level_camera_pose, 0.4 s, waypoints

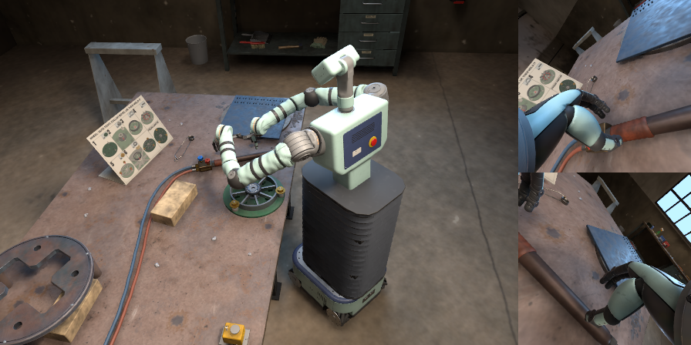R -107 1262 1629, 1 100 0, -25 0 97, 50, tips 12 8 104, 20 70 106, 5 71 105. L -286 1268 1585, 1 100 0, 61 -1 -79, 42, tips 13 -12 104, 20 -67 106, 5 -66 106. Base. Camera 1361, -4 67 74, 100 7 0
R473816657501600500475500597050t500500500i500500500m500500500 L429817646501600500561499421042t500500500i500500500m500500500 B500500500

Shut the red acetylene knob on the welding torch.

R473815657501600500476500597051 L426813645500600499582499443030t500495499i500504500m500504499
